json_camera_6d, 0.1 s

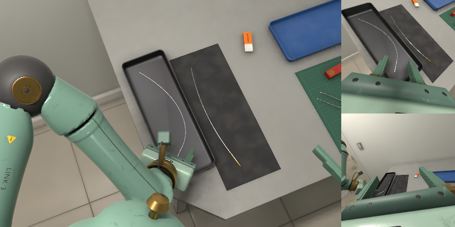R 310 35 661, -59 -72 35, 80 -56 21, 110. L 19 81 860, 28 -33 90, 91 39 -14, 52. Camera 900, -1 -35 -94
{"right": {"position": [0.310, 0.035, 0.661], "rotation": [-0.046, -0.403, -0.914, 0.803, -0.559, 0.206], "gripper": 0.110}, "left": {"position": [0.019, 0.081, 0.860], "rotation": [0.303, -0.860, -0.410, 0.910, 0.389, -0.144], "gripper": 0.052}}

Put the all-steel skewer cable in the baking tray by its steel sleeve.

{"right": {"position": [0.310, 0.036, 0.661], "rotation": [-0.046, -0.403, -0.914, 0.803, -0.559, 0.206], "gripper": 0.110}, "left": {"position": [0.017, 0.069, 0.813], "rotation": [0.302, -0.860, -0.410, 0.910, 0.389, -0.145], "gripper": 0.070}}
